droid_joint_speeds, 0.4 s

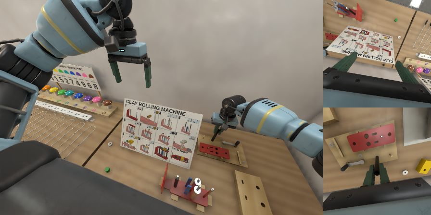R joints 96 20 -96 61 -93 78 -139, 595 -161 105, 0 1 -100, -1 100 1, 14. L joints 121 44 -73 99 -73 115 -120, 440 235 434, 0 0 -100, 0 100 0, 110. Torso joints 486. Base. Camera 135 26 617, 72 24 -65, 31 -95 0

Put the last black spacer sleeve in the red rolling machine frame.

[0.20, 0.14, 0.06, 0.33, 0.07, 0.20, 0.18, 0.94, 0.00, 0.00, 0.00, 0.00, 0.00, 0.00, 0.00, 0.00, 0.000, 0.000, 0.000, 0.000]
